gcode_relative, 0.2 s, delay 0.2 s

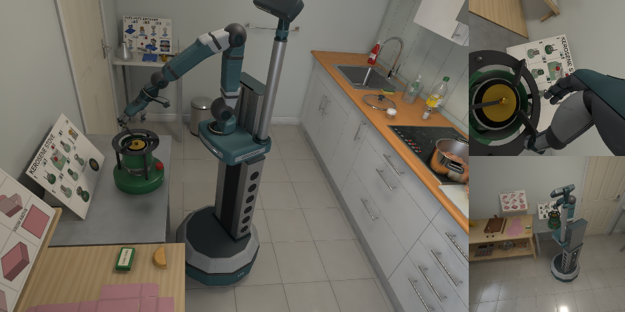R 450 -123 298, 3 -32 -95, 99 11 0, 70, tips 15 4 124, 21 89 125, 4 89 125. Base. Camera 834 1046 1070, -51 -61 -61, -81 58 10

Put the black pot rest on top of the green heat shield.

G91 G1 X-4.5 Y1.7 Z4.0 A0.4 B-0.3 C-0.7 S70.0
